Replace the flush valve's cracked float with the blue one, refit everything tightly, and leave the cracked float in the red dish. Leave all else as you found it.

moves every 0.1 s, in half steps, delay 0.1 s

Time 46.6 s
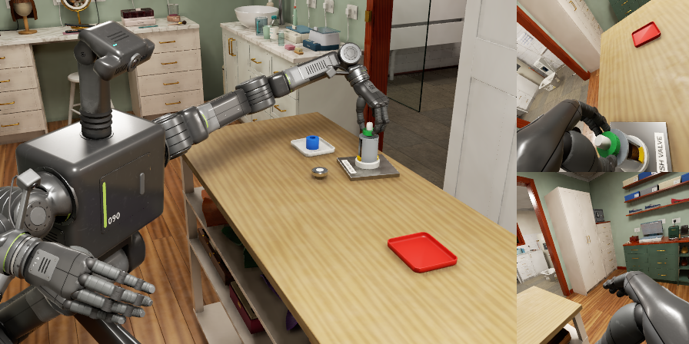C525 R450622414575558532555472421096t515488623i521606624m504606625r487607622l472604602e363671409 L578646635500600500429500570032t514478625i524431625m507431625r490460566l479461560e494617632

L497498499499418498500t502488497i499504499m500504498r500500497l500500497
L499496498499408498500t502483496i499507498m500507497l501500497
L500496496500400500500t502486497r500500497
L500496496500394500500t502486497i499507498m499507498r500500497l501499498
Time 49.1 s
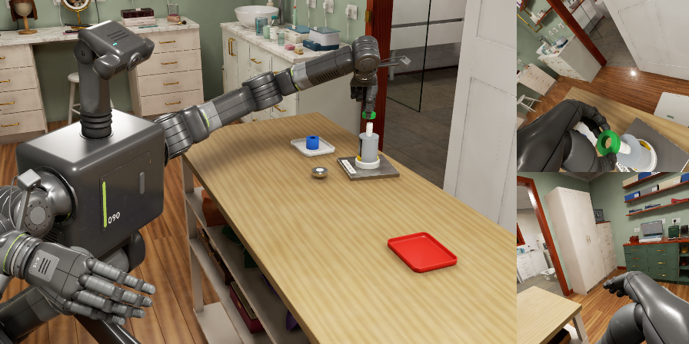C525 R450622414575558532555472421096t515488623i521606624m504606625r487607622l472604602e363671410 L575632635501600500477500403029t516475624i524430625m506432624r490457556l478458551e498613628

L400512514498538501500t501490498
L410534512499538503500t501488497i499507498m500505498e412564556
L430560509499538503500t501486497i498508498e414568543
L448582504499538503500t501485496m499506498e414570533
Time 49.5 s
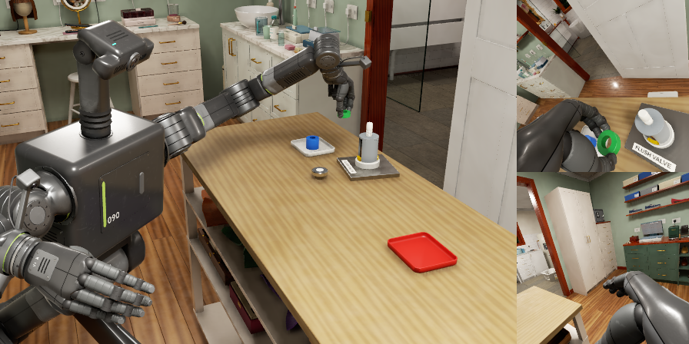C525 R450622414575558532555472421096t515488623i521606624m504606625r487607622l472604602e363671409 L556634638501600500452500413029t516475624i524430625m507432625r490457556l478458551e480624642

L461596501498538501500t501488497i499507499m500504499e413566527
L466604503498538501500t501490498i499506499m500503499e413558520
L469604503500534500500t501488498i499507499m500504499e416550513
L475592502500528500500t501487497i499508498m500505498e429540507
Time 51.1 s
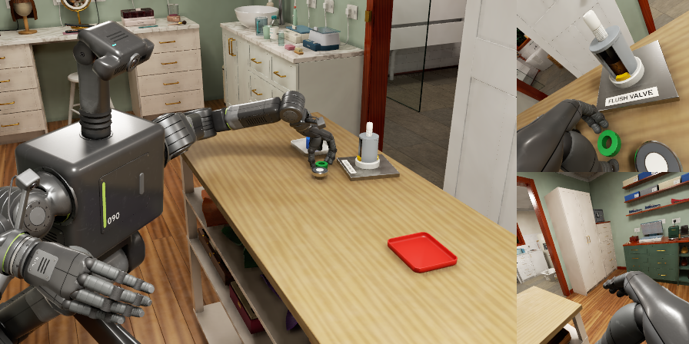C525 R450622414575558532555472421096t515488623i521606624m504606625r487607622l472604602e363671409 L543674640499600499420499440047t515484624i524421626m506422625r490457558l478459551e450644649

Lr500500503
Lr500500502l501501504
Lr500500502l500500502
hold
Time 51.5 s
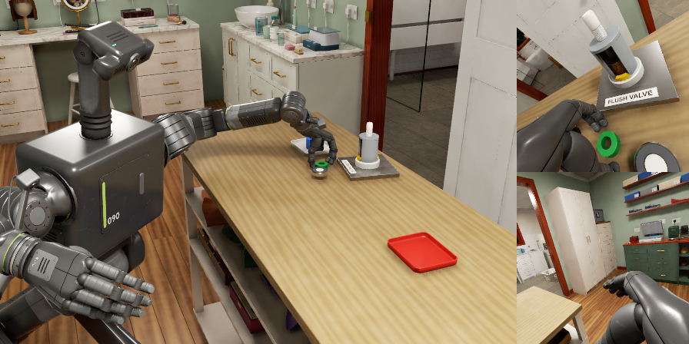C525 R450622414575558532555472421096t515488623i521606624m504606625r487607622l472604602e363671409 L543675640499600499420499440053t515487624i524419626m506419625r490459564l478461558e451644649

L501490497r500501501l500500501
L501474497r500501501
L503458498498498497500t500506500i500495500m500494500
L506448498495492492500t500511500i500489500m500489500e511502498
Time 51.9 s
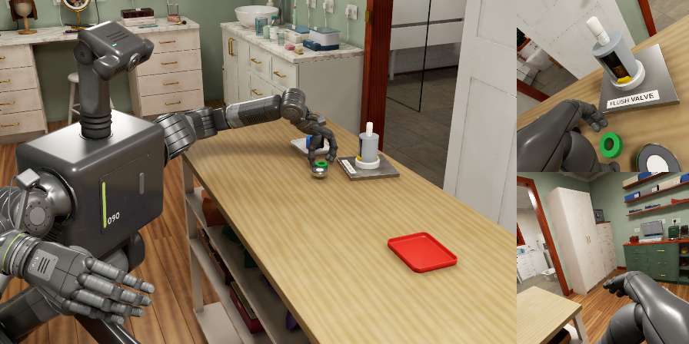C525 R450622414575558532555472421096t515488623i521606624m504606625r487607622l472604602e363671409 L543671640500600499420499440054t515488624i524419626m506419625r490460566l478461560e451644649

L512450497493486485500t500512500i500488500m500488500e508510497
L517462496489480479500
L519474497488478477500
L521478499487476475500
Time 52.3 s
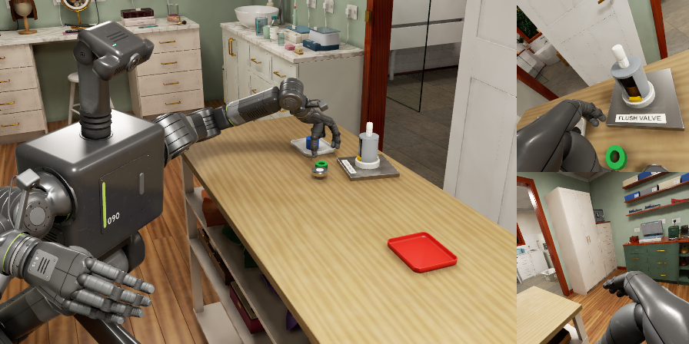C525 R450622414575558532555472421096t515488623i521606624m504606625r487607622l472604602e363671409 L547662639512599493428504431078t515500624i524406626m506407625r490460566l478461560e453645649

L519480497487476475500
L519482497487478475500
L520482494487478475500
L520482494486478474500
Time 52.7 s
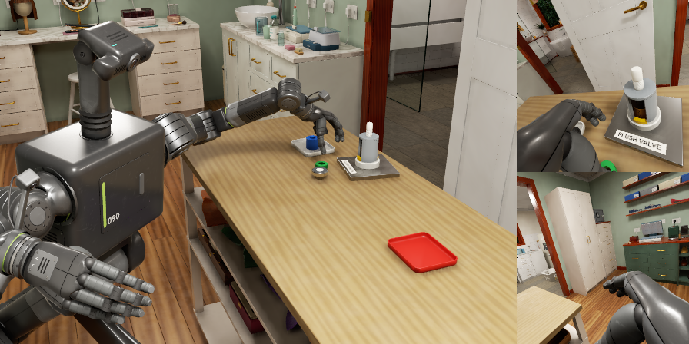C525 R450622414575558532555472421096t515488623i521606624m504606625r487607622l472604602e363671409 L551658639531594487442508419079t515500624i524406626m506406625r490460566l478461560e453647648

L520482494486476474500e506516494
L521482496487476475500e508514495
L520482494487478475500e510512494
L520482494487478475500
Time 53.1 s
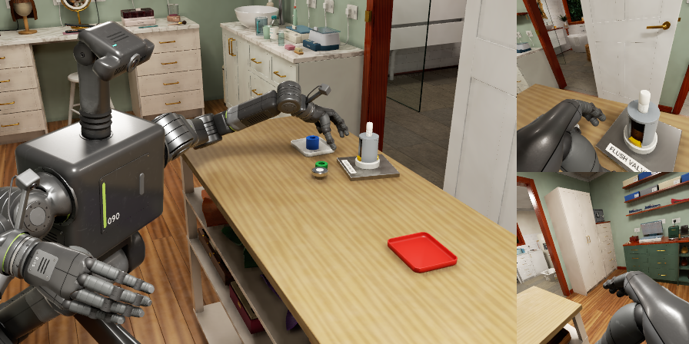C525 R450622414575558532555472421096t515488623i521606624m504606625r487607622l472604602e363671409 L556654638550585485458509410079t515500624i524406626m506406625r490460566l478461560e454649647

L520482494487476475500
L522482493487476475500
L522484493487478475500
L520484494488480477500
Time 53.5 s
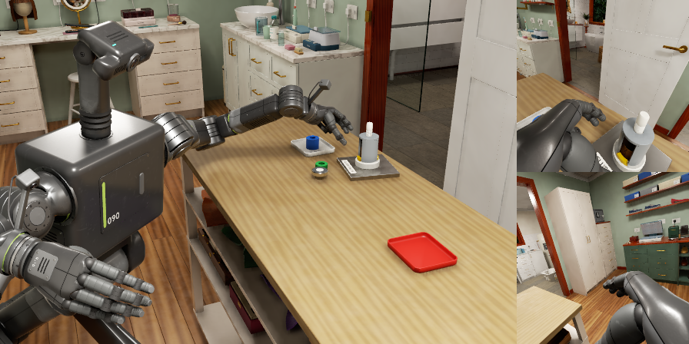C525 R450622414575558532555472421096t515488623i521606624m504606625r487607622l472604602e363671409 L561650637567573487475505403079t515500624i524406626m506406625r490460566l478461560e456651646

L516486495488482481500
L511490495491486486500
L508492497495492492500
L503496498
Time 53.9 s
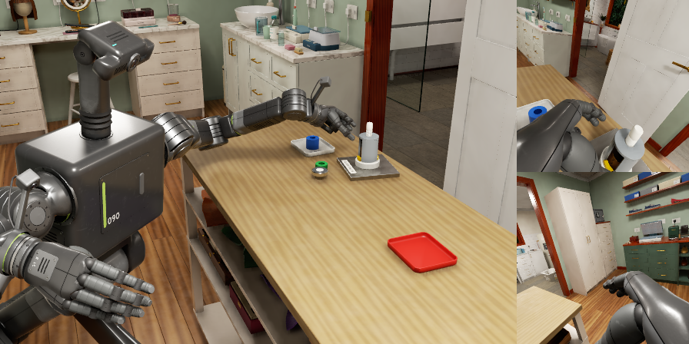C525 R450622414575558532555472421096t515488623i521606624m504606625r487607622l472604602e363671409 L565648637577563490487500401079t515500624i524406626m506406625r490460566l478461560e459650646

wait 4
L499500498
hold
hold
hold
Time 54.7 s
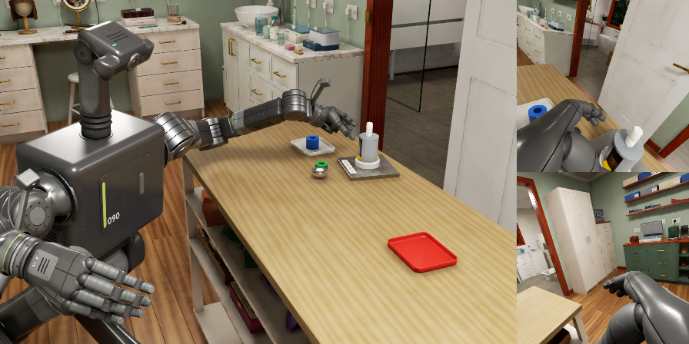C525 R450622414575558532555472421096t515488623i521606624m504606625r487607622l472604602e363671409 L565648637578562490487500401079t515500624i524406626m506406625r490460566l478461560e459651646

L511504498t500495500i500504500m500505500
L521512496e515496498
L532520494502500499500t500495500i500504500e519494497
L538522493i500501500
L536520494t500493500i500503500m500504500r500500498l501500498e523470502
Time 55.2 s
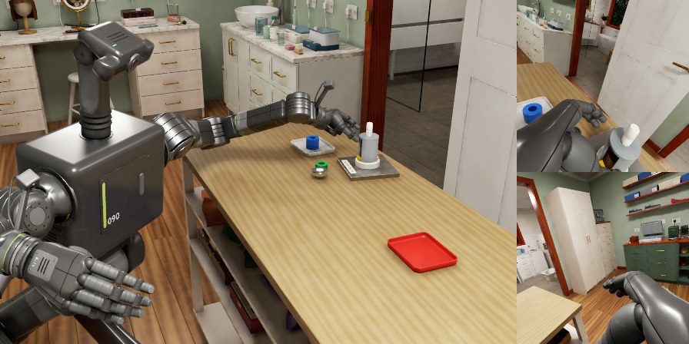C525 R450622414575558532555472421096t515488623i521606624m504606625r487607622l472604602e363671409 L568650636578562490487500401071t515496624i524410626m506411625r490460566l478461560e461650645

L532518494t500499500i500499500m500501500r500499500l501500500e519466504
L525516494i500501500r500499500e515474502
L521512496t500498500i500502500m500502500r500500501l500500501
L515506498t500496500i500504500m500505500
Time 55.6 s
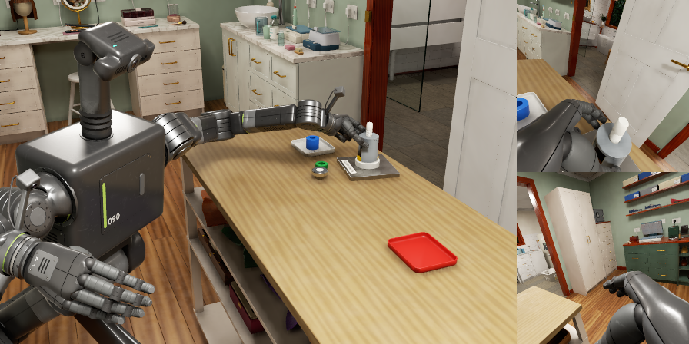C525 R450622414575558532555472421096t515488623i521606624m504606625r487607622l472604602e363671409 L575655635578562490487500401066t515493624i524411626m506413625r490459566l479461559e465644646

Li500504500
Lt500496500i500504500m500505500
L501498497t500496500i500504500m500505500
Lt500496500i500504500m500505500
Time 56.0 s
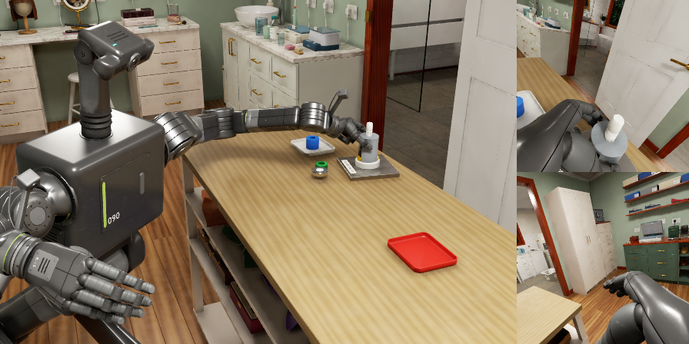C525 R450622414575558532555472421096t515488623i521606624m504606625r487607622l472604602e363671409 L577656635578562490487500401058t515489624i524415626m506418625r490460566l479461560e466643646

Lt500501500i500505500m500499500
Li500505500m500499500
Li500505500
Lt500495500i500501500m500503500
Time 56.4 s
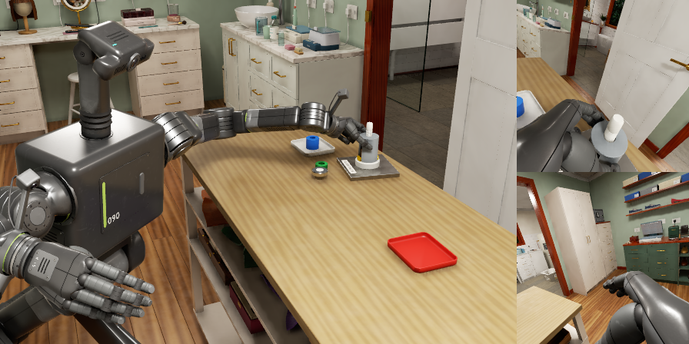C525 R450622414575558532555472421096t515488623i521606624m504606625r487607622l472604602e363671409 L577656635578562490487500401055t515489624i524420626m506419625r490460566l479461560e466643646

Lt501491499i499503499m500505499r500500498l500500498
Lt501487499i499505499m500506499r500500497l501500497
hold
L499496498t500488499i500507499m500506499r500500497l501499497
L500484500r500500497
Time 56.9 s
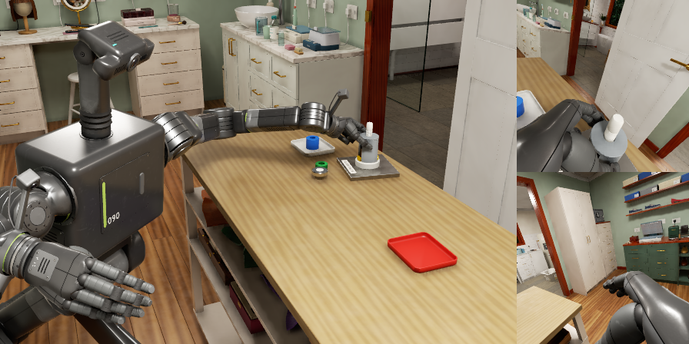C525 R450622414575558532555472421096t515488623i521606624m504606625r487607622l472604602e363671409 L577656635578562490487500401052t515487624i523420625m506420625r490460564l479461557e466643646

L500470500l500500498
L501448497t501488499i499506500m500506499r500500497l500500498
L501434497
L501422497r500499497l500499498
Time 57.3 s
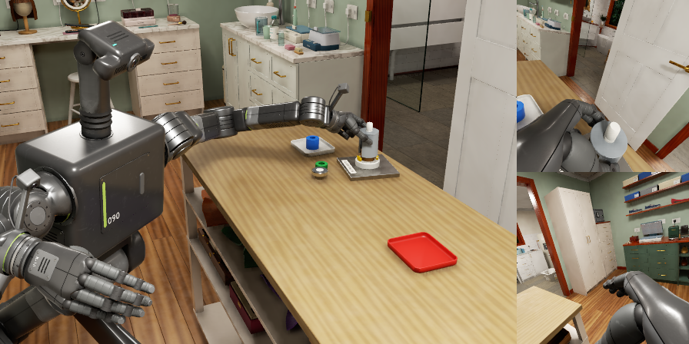C525 R450622414575558532555472421096t515488623i521606624m504606625r487607622l472604602e363671409 L577650635578562490487500401052t514487624i524421625m506421625r490460561l479461555e467642646

L499420498e523482495
L499418498e526484493
L500420496r500499498l500499498
L498422489
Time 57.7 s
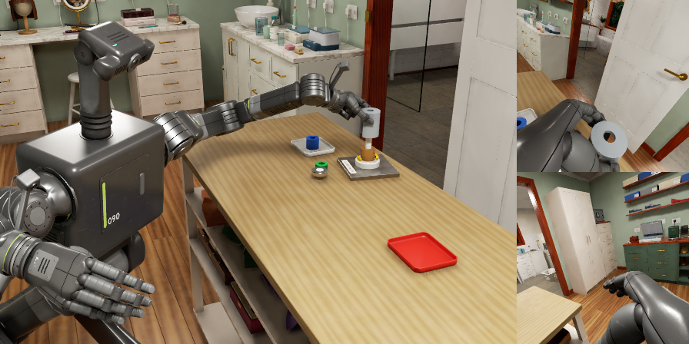C525 R450622414575558532555472421096t515488623i521606624m504606625r487607622l472604602e363671409 L577634635578562490487500401052t515487624i524421625m506421625r490459558l479460553e472638645

L492428477
L484454444r499499499
L474480415
L469510403
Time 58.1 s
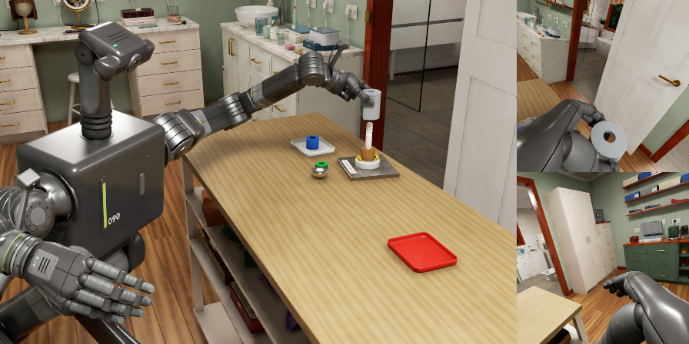C525 R450622414575558532555472421096t515488623i521606624m504606625r487607622l472604602e363671409 L576621632578562490487500401052t515487624i524421626m506421625r490458556l478459551e477632643

L471534405
L475564423
L482588445
L487602461498500501500e493512500
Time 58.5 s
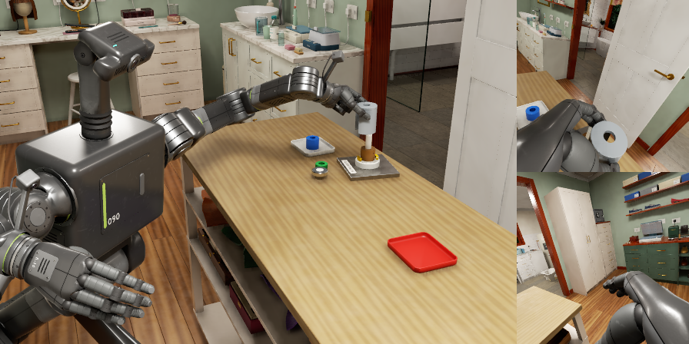C525 R450622414575558532555472421096t515488623i521606624m504606625r487607622l472604602e363671409 L569627611578562491487501401052t515487624i524421626m506421625r490458556l478459551e479629642

L490604469e496512500
L492600472
L492594477
L495576484
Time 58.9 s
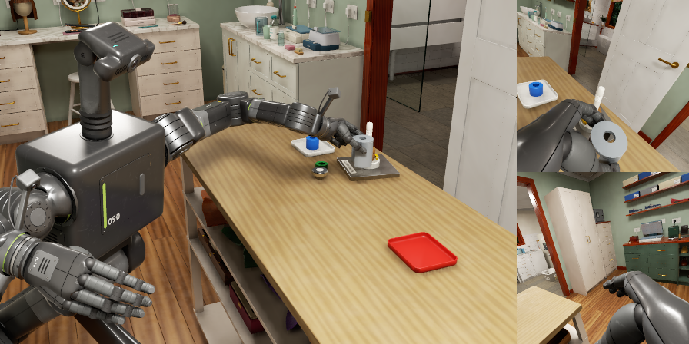C525 R450622414575558532555472421096t515488623i521606624m504606625r487607622l472604602e363671409 L567649604578562491488500401052t515487624i524421626m506421625r490458556l478459551e478630643

L497562492t501491499i500505499m500504499r500499500
L499542498t500497500i500502500m500502500
L500524500t500501500i500499500m500499500r500501500
L500510500t500501500i500498500m500498500r500501500
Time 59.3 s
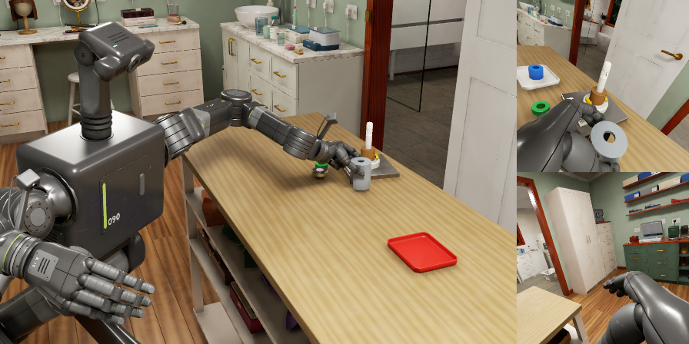C525 R450622414575558532555472421096t515488623i521606624m504606625r487607622l472604602e363671409 L566663602578562490488500401052t515488624i524421625m506421625r490457556l478459551e479630642

L499502498t500502500i500498500m500498500
Lt500502500i500497500m500497500
Lt500505500i500494500m500495500r500500501l500501501
Lt500508500i500490500m500491500r500502503l501502503
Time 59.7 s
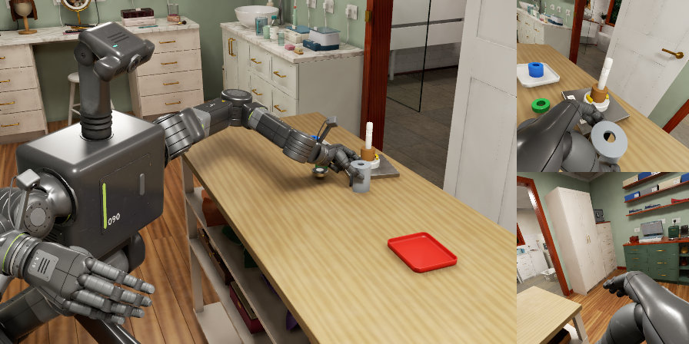C525 R450622414575558532555472421096t515488623i521606624m504606625r487607622l472604602e363671409 L566664602578562490487500401058t514490624i524418625m506417625r490458556l478459551e479629642

Li500492500m500492500r500501506l500502505
hold
Lr500500503
L491492501r500500502l501500502
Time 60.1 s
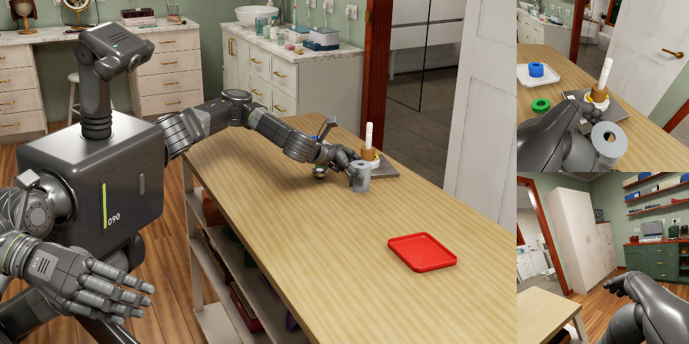C525 R450622414575558532555472421096t515488623i521606624m504606625r487607622l472604602e363671409 L566664602578562490487500401074t514498624i524409626m506409625r490460562l478461556e479630642

L479484501r500500502e487504506
L462474503r500500502l501500502e473508513
L449466506t501499500i500501500m500501500r500500503l500500503
L446460513t501495500i500504500m500505500l500500502
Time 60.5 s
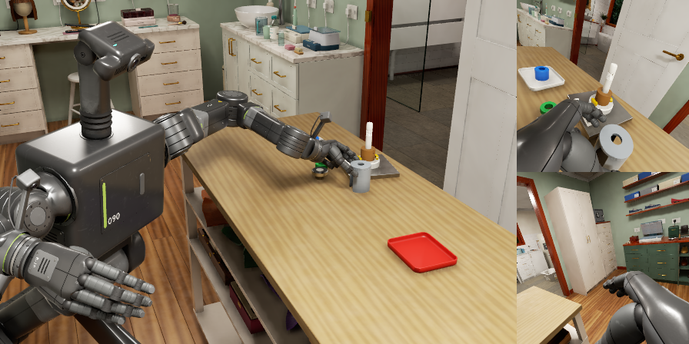C525 R450622414575558532555472421096t515488623i521606624m504606625r487607622l472604602e363671409 L560660602578562490487500401074t514498624i524409626m506409625r490460564l479461558e476631644

L455458522501502502500
L482462547499506503500t500498500i500501500m500501500
L516468573500510504500t500494500i500503500m500503500r500500499l500500499
L538482590500512504500t499500500i500499500m500501500r500500501l501500500e446532508
